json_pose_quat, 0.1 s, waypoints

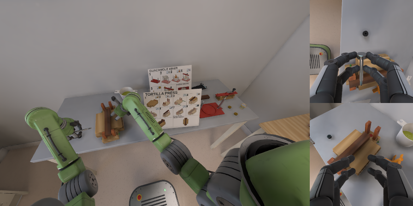R 576 137 182, 42 48 -77, 76 -66 0, 29, tips 18 -23 146, 18 23 146, -18 23 147, -18 -23 146. L 499 379 166, 29 8 -96, 95 10 29, 18, tips 19 17 146, 18 -17 146, -18 -10 144, -18 11 145. Base. Camera 111 -16 741, 66 -15 -74, -22 -98 0
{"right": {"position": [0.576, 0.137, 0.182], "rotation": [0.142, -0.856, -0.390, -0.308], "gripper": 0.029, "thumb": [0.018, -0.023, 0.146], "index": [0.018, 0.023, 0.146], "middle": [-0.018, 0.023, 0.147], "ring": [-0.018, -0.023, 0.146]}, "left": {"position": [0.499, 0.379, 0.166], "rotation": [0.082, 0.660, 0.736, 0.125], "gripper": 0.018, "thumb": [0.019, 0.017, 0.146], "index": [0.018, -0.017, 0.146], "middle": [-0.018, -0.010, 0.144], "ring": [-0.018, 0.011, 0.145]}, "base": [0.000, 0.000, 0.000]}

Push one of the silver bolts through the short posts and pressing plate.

{"right": {"position": [0.576, 0.171, 0.114], "rotation": [0.141, -0.858, -0.384, -0.311], "gripper": 0.030, "ring": [-0.018, -0.023, 0.147]}, "left": {"position": [0.481, 0.362, 0.100], "rotation": [0.069, 0.662, 0.741, 0.094], "gripper": 0.004, "thumb": [0.019, 0.004, 0.141], "index": [0.018, 0.000, 0.140], "middle": [-0.018, -0.001, 0.140], "ring": [-0.018, 0.004, 0.142]}, "base": [-0.001, 0.001, 0.001]}
